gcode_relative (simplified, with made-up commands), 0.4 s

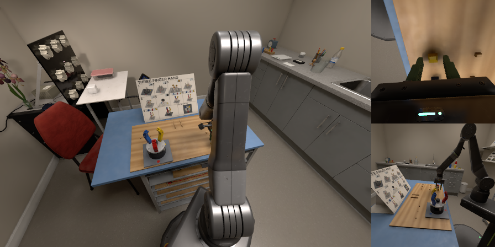R 437 175 35, 0 0 -100, 68 73 0, 42. Base. Head 31 43. Camera -98 45 675, 62 38 -68, 52 -85 0

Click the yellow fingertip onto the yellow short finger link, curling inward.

G91 G1 X0.1 Y-0.2 Z-9.4
